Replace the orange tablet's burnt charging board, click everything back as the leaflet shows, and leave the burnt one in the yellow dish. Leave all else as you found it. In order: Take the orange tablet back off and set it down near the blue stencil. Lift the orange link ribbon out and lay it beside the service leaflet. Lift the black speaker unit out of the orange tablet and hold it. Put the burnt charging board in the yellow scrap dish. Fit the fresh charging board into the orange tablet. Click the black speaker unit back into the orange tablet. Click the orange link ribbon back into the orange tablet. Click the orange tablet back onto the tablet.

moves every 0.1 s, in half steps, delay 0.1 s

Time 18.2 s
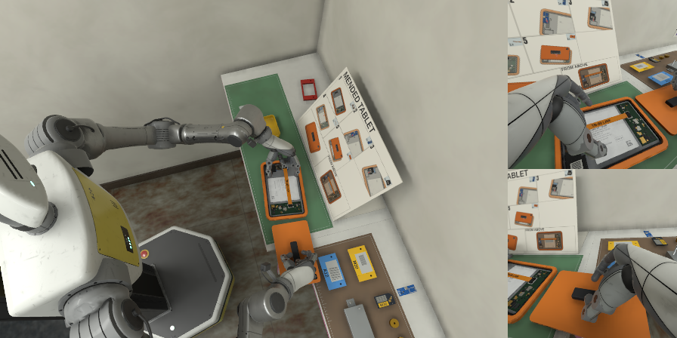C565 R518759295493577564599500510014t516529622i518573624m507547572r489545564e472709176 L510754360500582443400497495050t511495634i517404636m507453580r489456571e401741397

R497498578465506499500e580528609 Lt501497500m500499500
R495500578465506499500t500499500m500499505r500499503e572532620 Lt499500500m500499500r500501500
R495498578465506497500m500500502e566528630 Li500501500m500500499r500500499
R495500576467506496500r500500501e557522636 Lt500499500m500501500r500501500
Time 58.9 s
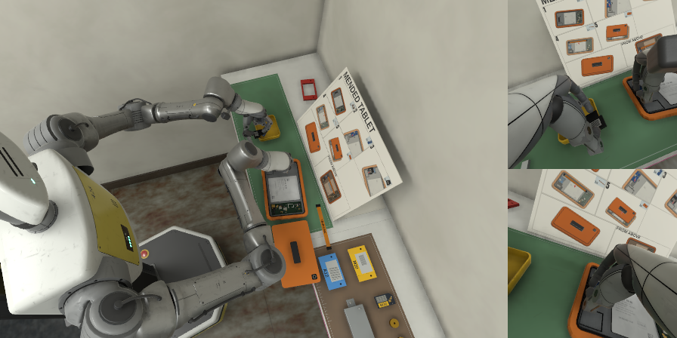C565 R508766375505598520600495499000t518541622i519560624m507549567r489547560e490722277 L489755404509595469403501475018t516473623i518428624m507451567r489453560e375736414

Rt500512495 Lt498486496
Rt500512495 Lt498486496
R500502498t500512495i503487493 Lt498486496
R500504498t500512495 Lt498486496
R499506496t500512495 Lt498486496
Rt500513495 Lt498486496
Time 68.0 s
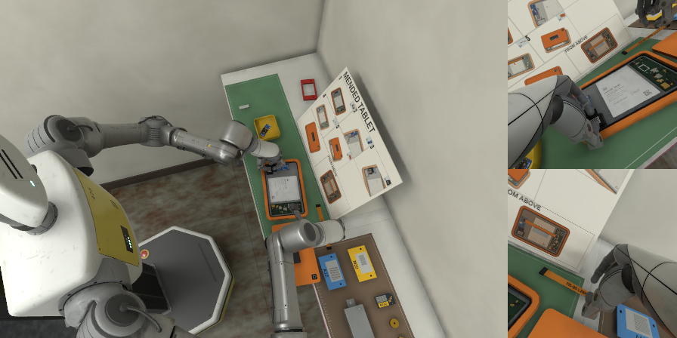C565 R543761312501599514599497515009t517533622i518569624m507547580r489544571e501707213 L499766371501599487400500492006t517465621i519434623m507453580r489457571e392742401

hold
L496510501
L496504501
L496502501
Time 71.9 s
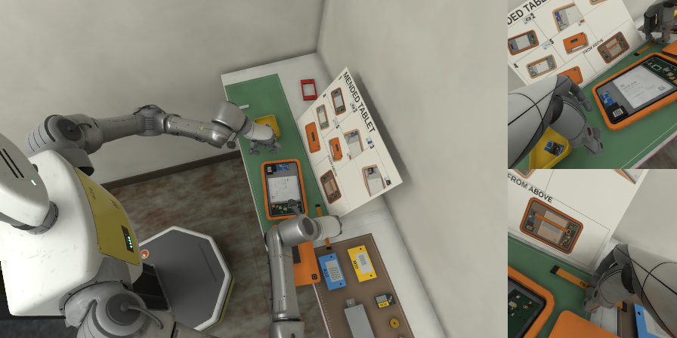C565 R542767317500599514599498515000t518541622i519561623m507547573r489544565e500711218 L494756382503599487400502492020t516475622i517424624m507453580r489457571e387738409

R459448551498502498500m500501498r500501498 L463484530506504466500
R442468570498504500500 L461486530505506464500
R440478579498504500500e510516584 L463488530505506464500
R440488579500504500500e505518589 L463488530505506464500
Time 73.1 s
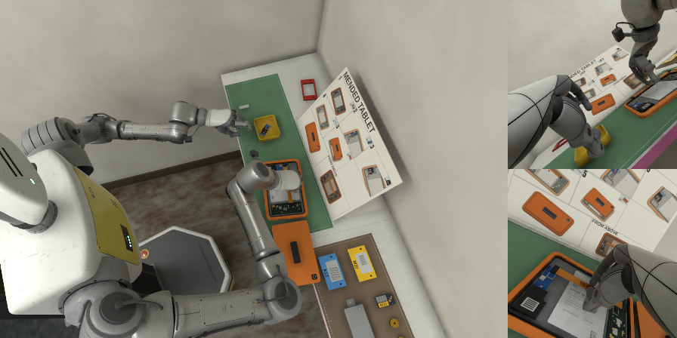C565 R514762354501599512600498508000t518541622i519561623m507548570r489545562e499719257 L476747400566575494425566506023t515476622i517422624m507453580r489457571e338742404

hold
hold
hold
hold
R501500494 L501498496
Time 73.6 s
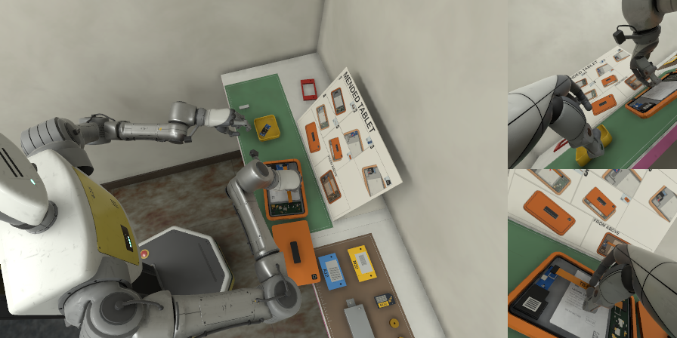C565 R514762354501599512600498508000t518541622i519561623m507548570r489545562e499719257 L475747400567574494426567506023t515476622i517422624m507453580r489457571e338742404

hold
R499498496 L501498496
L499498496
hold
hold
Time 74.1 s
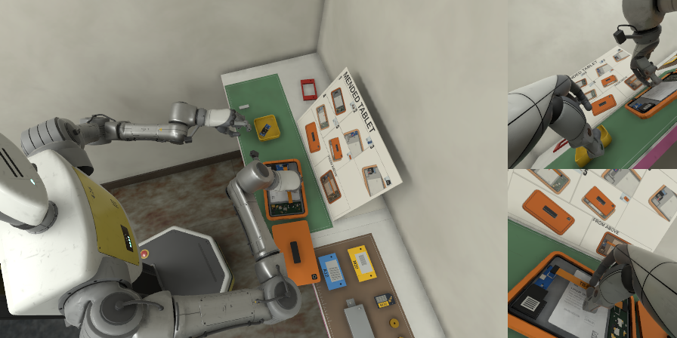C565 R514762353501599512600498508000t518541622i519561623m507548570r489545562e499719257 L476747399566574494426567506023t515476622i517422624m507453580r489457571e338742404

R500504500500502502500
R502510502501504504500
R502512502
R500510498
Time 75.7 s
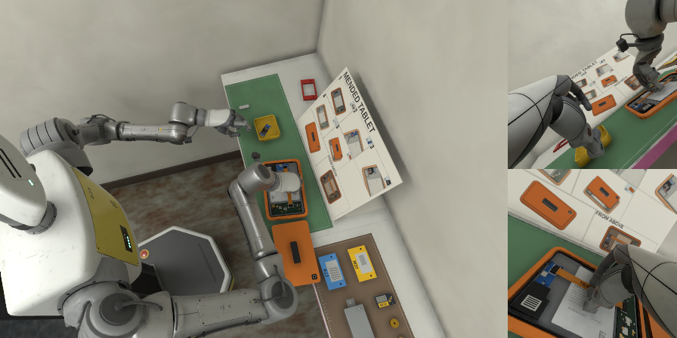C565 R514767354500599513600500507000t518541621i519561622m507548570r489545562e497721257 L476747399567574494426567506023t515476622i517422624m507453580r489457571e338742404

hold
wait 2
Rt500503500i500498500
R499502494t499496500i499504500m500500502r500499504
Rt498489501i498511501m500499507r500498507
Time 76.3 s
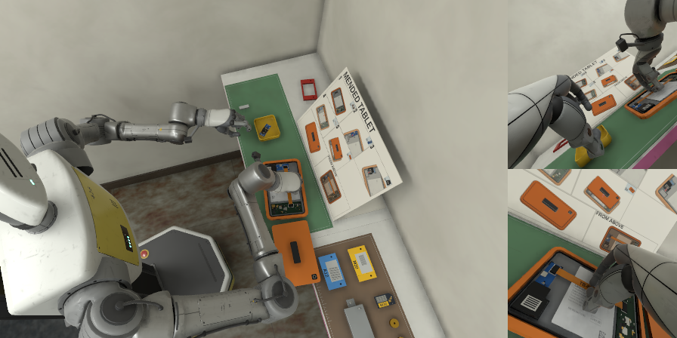C565 R514767354499599513600500507000t518541622i519561622m507548570r489545562e497721257 L476747399567574494426567506023t515476622i517422624m507453580r489457571e338742404

Rt498487500i498513501m500499505r500498507
Rt498488501i498512502m500500503r500500506
Rt499491500i499509501m500500502r500500503
Rt499493501m500500505
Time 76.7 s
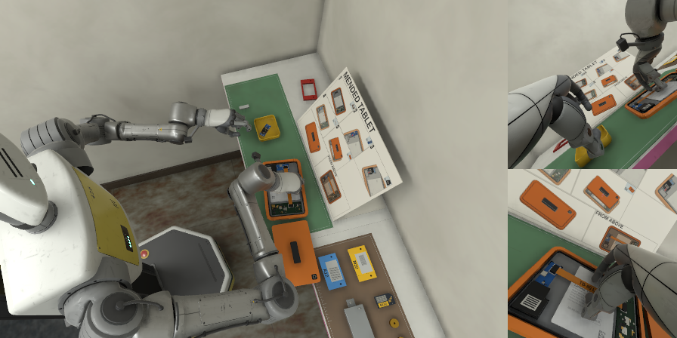C565 R514767354499599513600500507013t516530622i518571623m507547576r489543570e497721257 L476747399567574494426567506023t515476622i517422624m507453580r489457571e338742403

R500500498i499506501
R500498498t499498501i499503501
R499492496t500504500i500497500m500500499r500500499
R498468488502500502500t501506499i501494499m500500496r500500497e512484489
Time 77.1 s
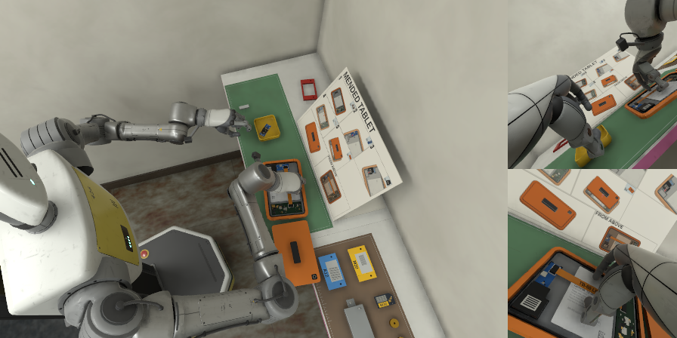C565 R514767354499599513600500507021t515525622i517577623m507547580r489543571e497721257 L476747399566574494426567506023t515476622i517422624m507453580r489457571e338742403

R499444476506500501500i501494499e517478474
R501452443513498502500t500505499i500495499m500500497r500500497e513488428
R505472409521496502500t500498501i500502501m500500503r500500502e501500382
R506484393525496501500r500500503e489502358
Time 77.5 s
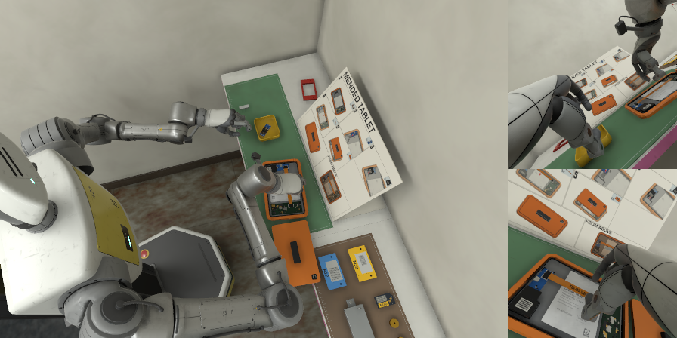C565 R514759351499599516600500507013t516530621i518571622m507547577r489543569e500718249 L476747400567574494426567506023t515476622i517422624m507453580r489457571e338742403

R505488391525496503500e478498354
R504494393525498503500e467490354
R504498395525498503500
R504504395525496501500
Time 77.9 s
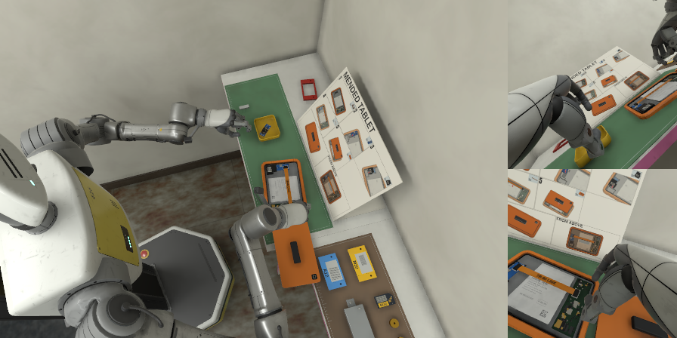C565 R516756326496594535600500510016t516528622i518574623m507547580r489543571e496718218 L476747399566574494426567506023t515476622i517422624m507453580r489457571e338742403

R506510393525496501500
R506512395525496503500e430460371
R505514399525498503500e429454385
R503512412521498502500
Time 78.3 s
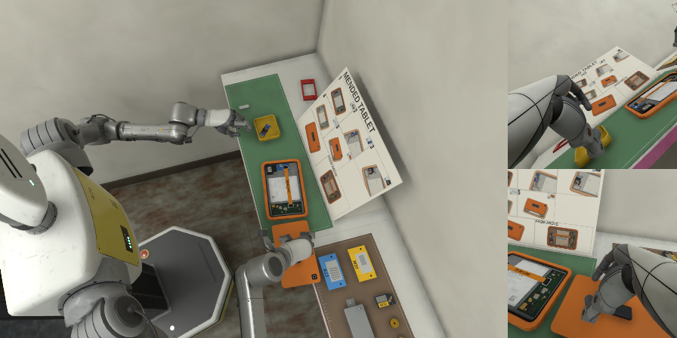C565 R517756307494587549599500512016t516528622i518574623m507547580r489543571e483711188 L476747399567574494426567506023t515476622i517422624m507453580r489457571e338742404

R503510430516498501500
R501506461
hold
R500500500
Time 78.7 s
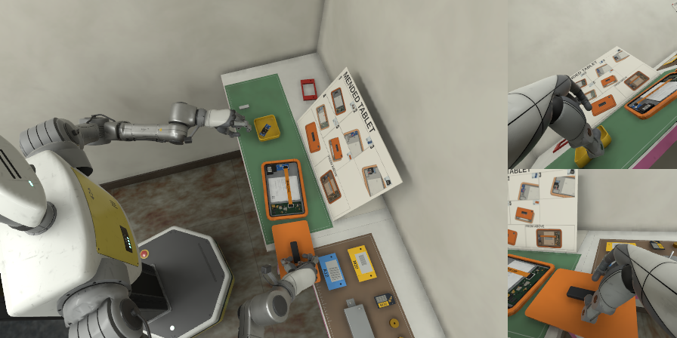C565 R518759290491579560599500514016t516528622i518574623m507547580r489543571e471705173 L476747399566574494426567506023t515476622i517422624m507453580r489457571e338742404

hold
hold
hold
R496498501502500500500
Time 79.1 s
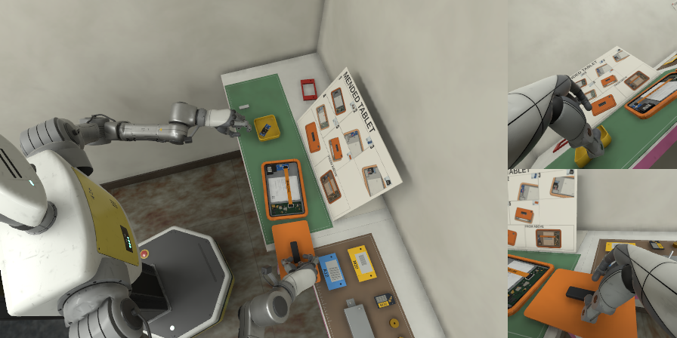C565 R518759290492579561599500514016t516528622i518574623m507547580r489543571e471705173 L476747399566574494426567506023t515476622i517422624m507453580r489457571e338742403

hold
hold
hold
R496506513
R495512525500498500500
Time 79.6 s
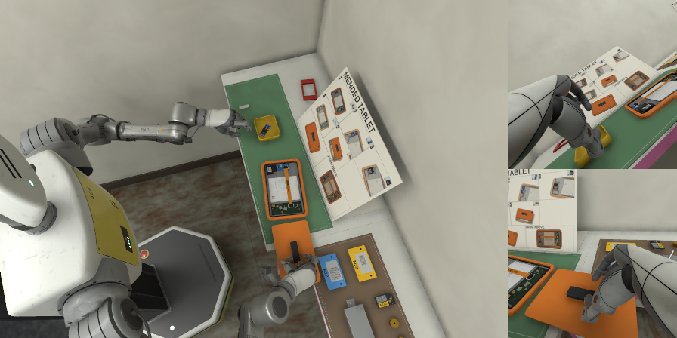C565 R518759290492578561599500514016t516528622i518574623m507547580r489543571e471705173 L476747399566574494426567506023t515476622i517422624m507453580r489457571e338742403

R495516527
R496518521
R496518511
R498516502
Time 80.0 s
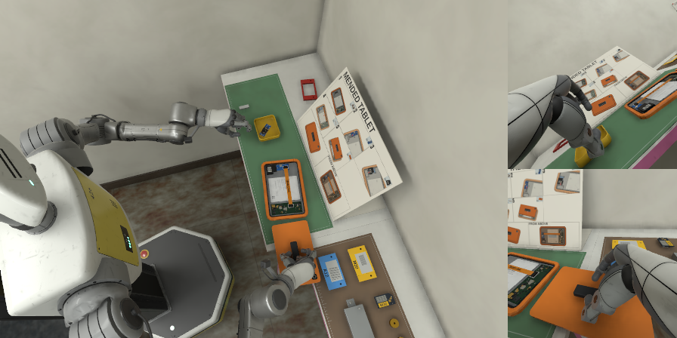C565 R517762296491578561599500515016t516528622i518574623m507547580r489543571e472711177 L476747399566575494426567506023t515476622i517422624m507453580r489457571e338742403

R498512500
R498508500
hold
R498500498
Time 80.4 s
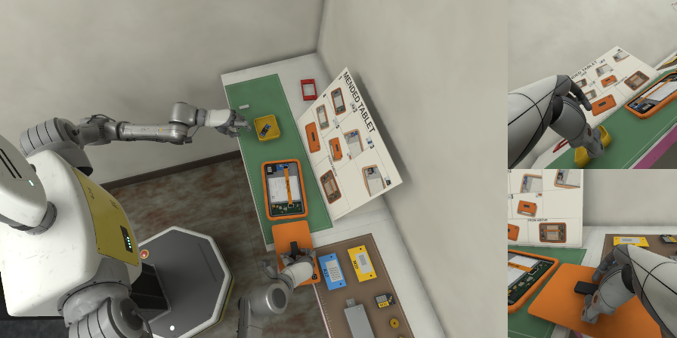C565 R517765296491578561599500515016t516528622i518574623m507547580r489543571e471714178 L476747399566574494426567506023t515476622i517422624m507453580r489457571e338742403

hold
hold
Rt501502500i500499500
Rt501505500i500495500
Rt501505500
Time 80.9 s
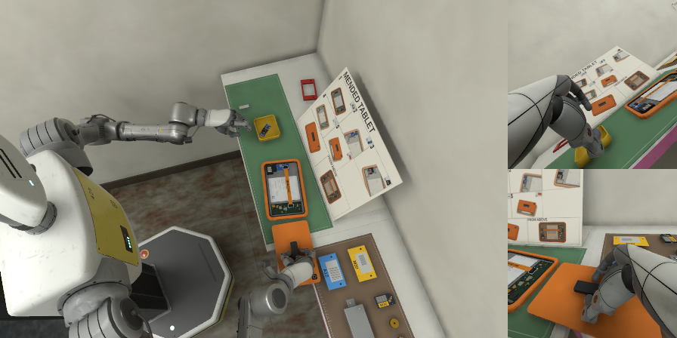C565 R517766296491578561599500515015t516529622i518573623m507547580r489543571e471714178 L476747399566574494426567506023t515476622i517422624m507453580r489457571e338742403

Rt501505500i500495500
Rt501505500i501495500
Rt500501500i500498500
Rt501513495i502487494m500500499r500500499
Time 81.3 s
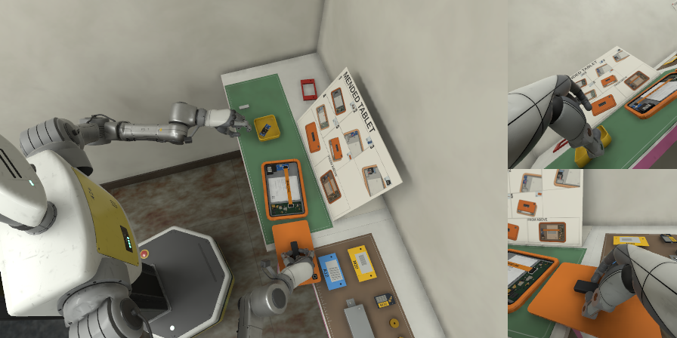C565 R517766296491578561599500515008t517534623i518569624m507547580r489543571e471714178 L476747399566574494426567506023t515476622i517422624m507453580r489457571e338742403

Rt503526488i505476485m500500496r500500497
Rt504536481i507468477
Rt504535482i507469479m500500497r500500497
Rt504535482m500500497r500500497
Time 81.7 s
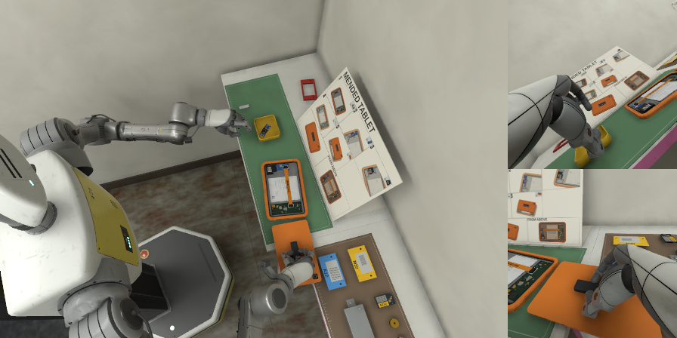C565 R517766296491578561599500515006t517535622i519567623m507547576r489543569e471714178 L476747399566574494426567506023t515476622i517422624m507453580r489457571e338742403

Rt504534482m500500497r500500497
Rt504534482m500500497r500500497
R498492500t504534482m500500497r500501497
R499468504t504534482m500500497r500501497
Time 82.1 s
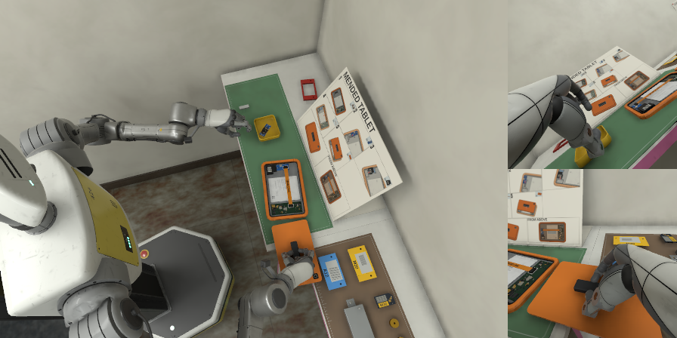C565 R517766296491578561599500515005t517535622i519567623m507547573r489543565e471714178 L476747399566574494426567506023t515476622i517422624m507453580r489457571e338742403

R496444513t504534482m500500497r500501497e533464502
R492446544t504534482m500500497e544488528
R491466577500502500500t504534482m500501498r500501498
R490478594t504534482m500501498
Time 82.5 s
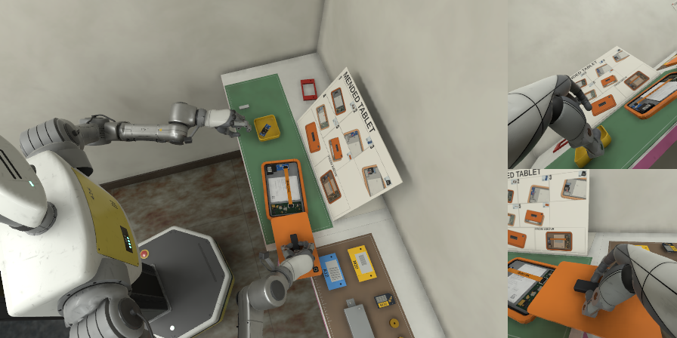C565 R516757302491578561599500514005t517535622i519567623m507547569r489545562e476710180 L476747399566574494426567506023t515476622i517422624m507453580r489457571e338742403

R488482596498504500500t504534482m500501499r500502499
R488488596t504534482e537546597
R488494596500502500500t504534482e534540599
R488502594500504500500t504534482e523540599
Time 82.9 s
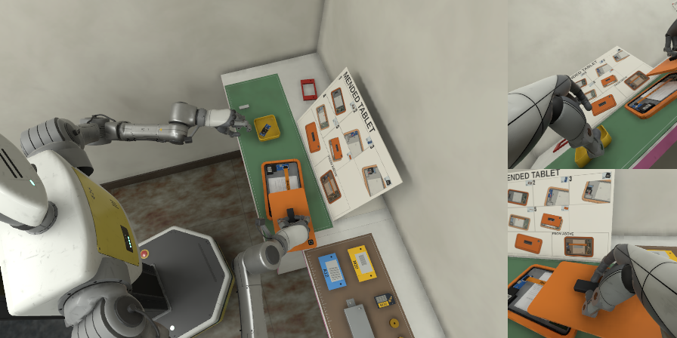C565 R514754323492579561599500512006t517535622i519567623m507548568r489547560e484721199 L476747399566574494426567506023t515476622i517422624m507453580r489457571e338742403

R488508594t504534482e516540601
R490512594500504498500t505534482e509536600
R489514590t505534482e505532597
R489516571502502500500t505534482e498526576
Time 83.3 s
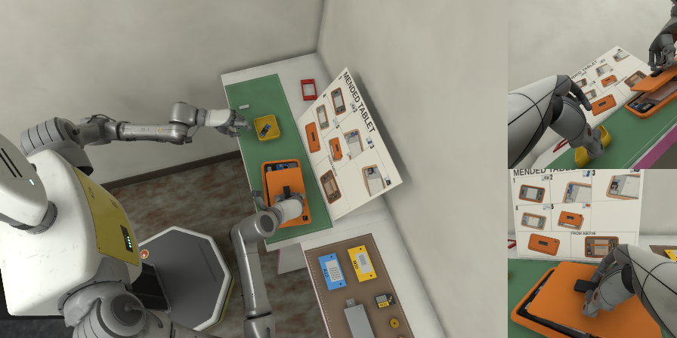C565 R512756344494579561600500510006t517535622i519567623m507548568r489547560e488729221 L476747399566575494426567506023t515476622i517422624m507453580r489457571e338742403

R493518548502502500500t505534482e496518552
R496512523t505534482
Rt505534482
Rt505534482
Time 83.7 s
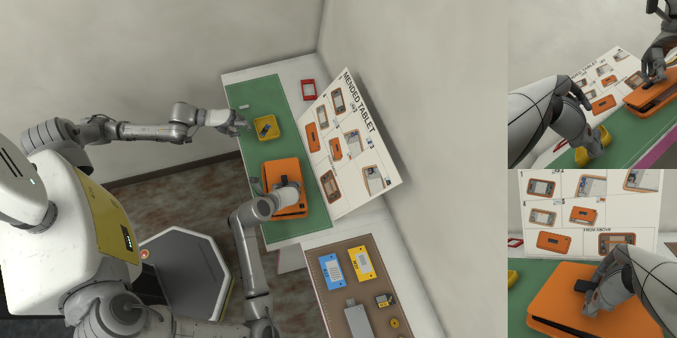C565 R511760353495579561600500509006t517535622i519567623m507548568r489547560e487733233 L476747400566574494426567506023t515476622i517422624m507453580r489457571e338742403

R499498496t505534482
Rt505534482
Rt505534482
Rt505534482
R501500496t505534482
Rt505534482
Rt505534482
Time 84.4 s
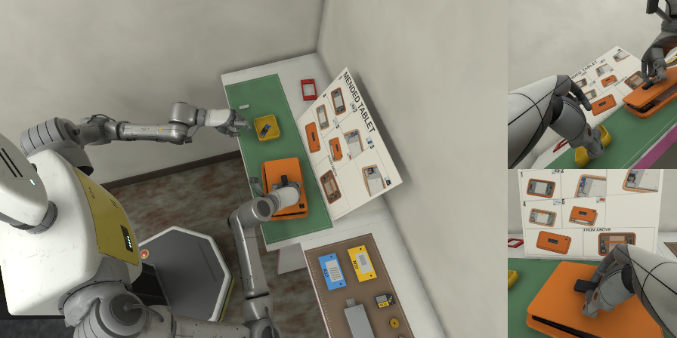C565 R511760353495579561600500509006t517535622i519567623m507548568r489547560e487734232 L476747399566574494426567506023t515476622i517422624m507453580r489457571e338742403

Rt505534482
Rt505534482
R496500499498502502500t505534482
R493506497497506505500t505534482
R491510498497506505500t505534482
R494512499t505534482
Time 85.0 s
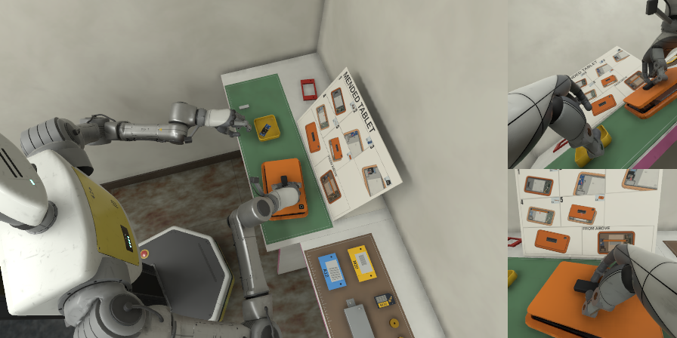C565 R511760353495579561600501507006t517535622i519567623m507548568r489547560e486734233 L476747399566574494426567506023t515476622i517422624m507453580r489457571e338742403

R498512498500500502500t505534482
R500510498t505534482
R500508498t505534482
R498508498t505534482
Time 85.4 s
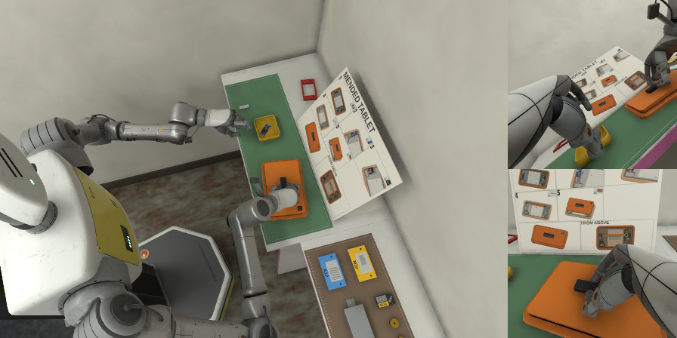C565 R510764353494580560600503505006t517535622i519567623m507548568r489547560e485735233 L476747399566574494426567506023t515476622i517422624m507453580r489457571e338742403

R498510498t505534482
R498514498t505534482
R500520498t505534482
R500526498t505534482
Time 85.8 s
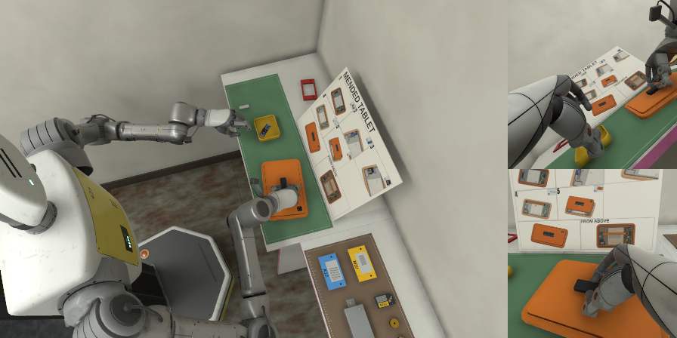C565 R510765353494579561600503505006t517535622i519568623m507548568r489547560e484736233 L476747399567574494426567506023t515476622i517422624m507453580r489457571e338742403

R500528498t504534483e496504501
R500528498t504534483e498502500
R500520498t504534484
R500508498t504534484i506468481
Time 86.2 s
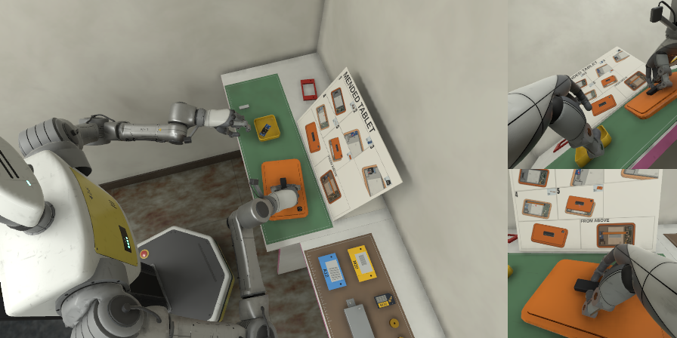C565 R510765353495579561600502506006t517536621i519568622m507548568r489547560e484736233 L475747399567574494426567506023t515476622i517422624m507453580r489457571e338742403

R500502498t504534484
Rt504534483
Rt504534483i506468480
Rt504534483
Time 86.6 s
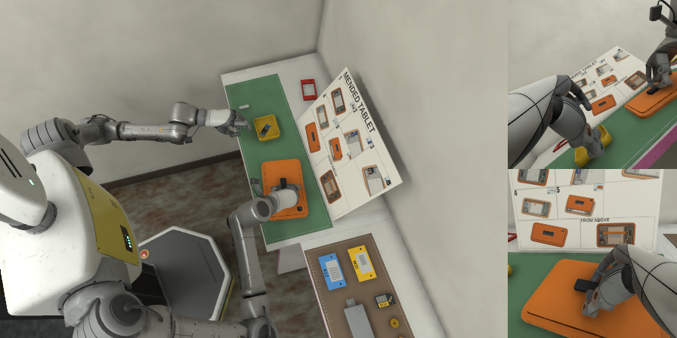C565 R510765353494580560600503506006t517536622i519568622m507548568r489547560e485736233 L476748399566574494426567506023t515476622i517422624m507453580r489457571e338742404

Rt504534483
Rt502518493i503482492
R500502498t500499500i500499500
Ri500501500
R500500498t500499500
R500498498i499501500
Rt500499500
R500496498t499495500i499505500m500500501
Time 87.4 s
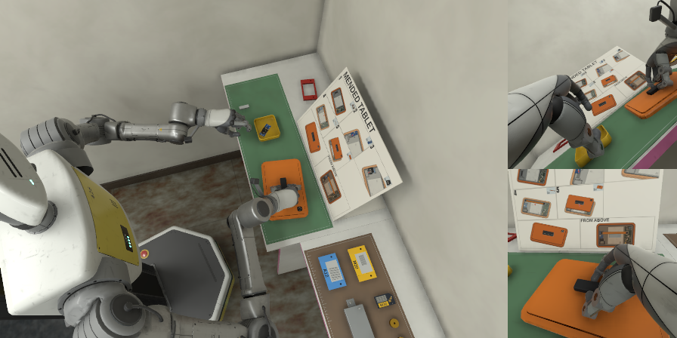C565 R510765353494580560600503505009t517534622i519570622m507548568r489547560e485736233 L476747399566574494426567506023t515476622i517422624m507453580r489457571e338742403

Rt498488500i498510500m500499506r500498505
R497478494t498486500i498513501m500498508r500497507
R493446487t498491501i498508501m500498508r500497507e520482496
R481426467t499496500i499502500m500500506r500499506e521476480
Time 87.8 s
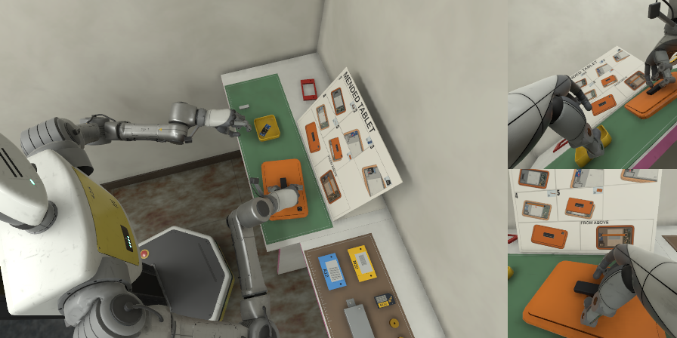C565 R510762352494580560600503505026t515522622i517581623m507547574r489544566e485735233 L476747399566574494426567506023t515476622i517422624m507453580r489457571e338742403

R468428441i500499500m500501504r500500504e512478455
R460434422m500501503e502480438
R457440413e499478431
R458444421r500500501e498478437
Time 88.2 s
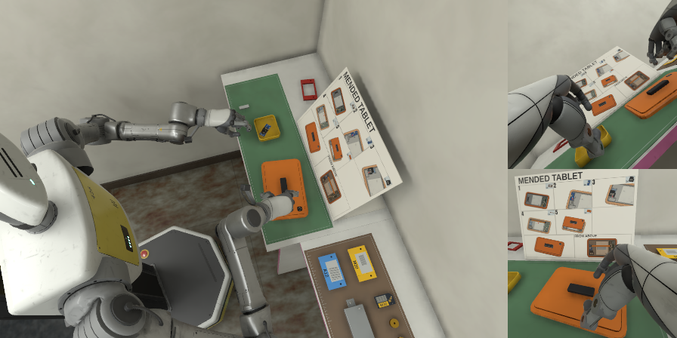C565 R504747339494579561600503505028t515520622i517581623m507547579r489544571e488731224 L476747399567574494426567506023t515476622i517422624m507453580r489457571e338742404

R464454432e496482448
R475468454e497486466
R488486478
R497496494
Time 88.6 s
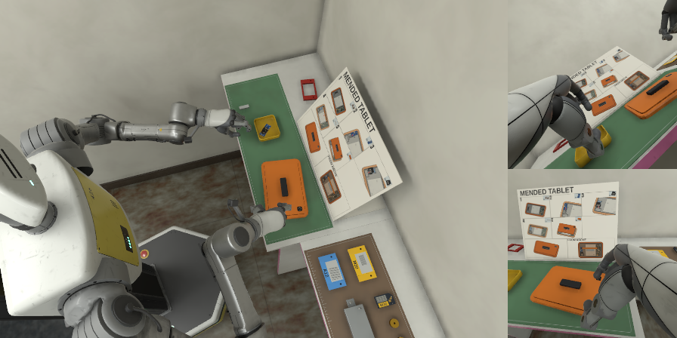C565 R497738327494579561600503505028t515520622i517581623m507547580r489544571e487727213 L476747399566574494426567506023t515476622i517422624m507453580r489457571e338742404

hold
hold
hold
hold
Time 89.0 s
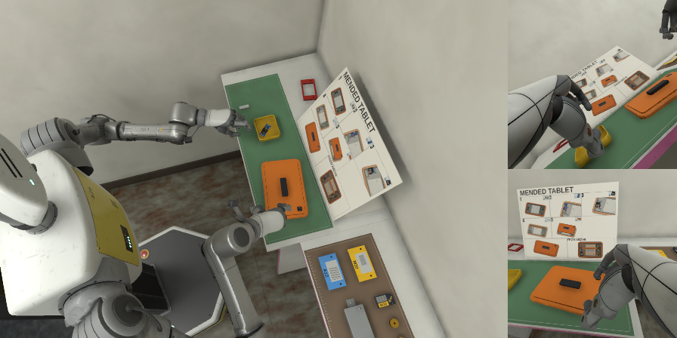C565 R497738327494579560600503505028t515520622i517581623m507547580r489544571e487727212 L476747399566574494426567506023t515476622i517422624m507453580r489457571e338742404

hold
hold
hold
hold
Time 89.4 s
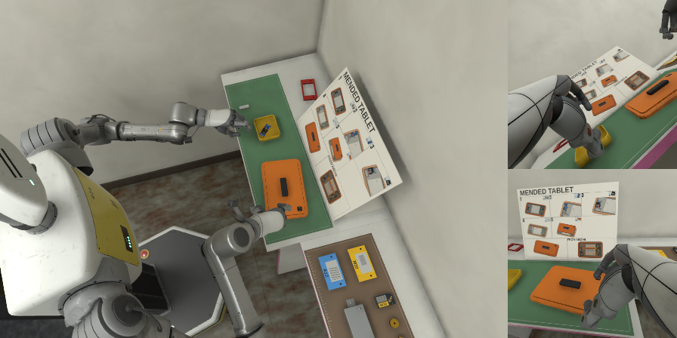C565 R497738327494580560600503505028t515520622i517581623m507547580r489544571e487727212 L476747399566574494426567506023t515476622i517422624m507453580r489457571e338742403

hold
hold
hold
hold
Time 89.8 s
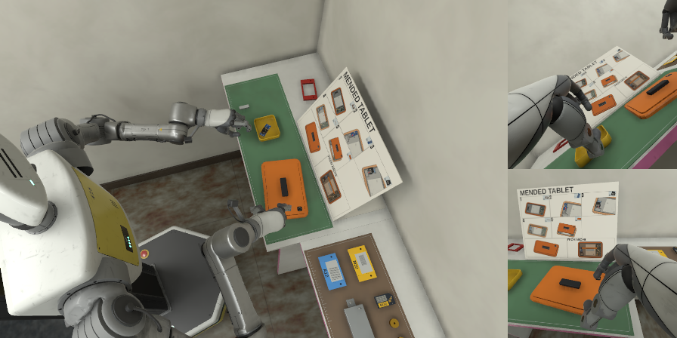C565 R497738327494580560600503505028t515520622i517581623m507547580r489544571e487727212 L476747399566574494426567506023t515476622i517422624m507453580r489457571e338742403

done
